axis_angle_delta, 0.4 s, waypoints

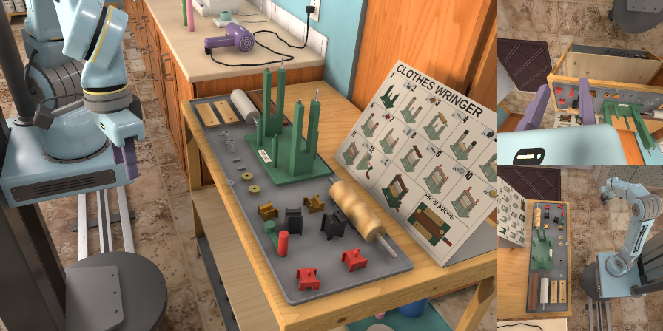R 164 -394 274, -2 -10 -100, -27 96 -9, 47. Base. Camera 176 -967 644, 28 76 -58, 94 -34 1

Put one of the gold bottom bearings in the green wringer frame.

position: 7.9 2.3 -6.2; rotation: -0.33 0.09 0.94 26.3
base: 0.0 0.0 0.0
